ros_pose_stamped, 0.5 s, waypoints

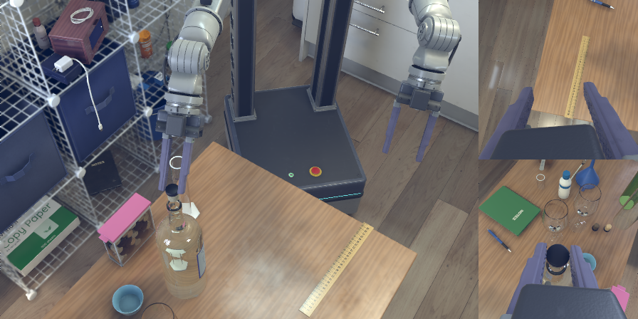R 831 -488 392, 64 -26 -72, -37 -93 0, 25. L 803 -17 363, 47 -26 -85, -49 -87 0, 56. Camera 1457 -468 1240, -61 10 -78, 17 99 0
right_pose: {position: {x: 0.8313, y: -0.4884, z: 0.3922}, orientation: {x: 0.911, y: -0.177, z: 0.366, w: 0.070}}
right_gripper: {position: 0.0253}
left_pose: {position: {x: 0.8029, y: -0.0171, z: 0.3631}, orientation: {x: 0.929, y: -0.243, z: 0.269, w: 0.070}}
left_gripper: {position: 0.0560}

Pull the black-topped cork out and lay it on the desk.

right_pose: {position: {x: 0.7508, y: -0.3901, z: 0.3941}, orientation: {x: 0.916, y: -0.140, z: 0.371, w: 0.057}}
right_gripper: {position: 0.0002}
left_pose: {position: {x: 0.8014, y: -0.0558, z: 0.3811}, orientation: {x: 0.861, y: -0.380, z: 0.309, w: 0.135}}
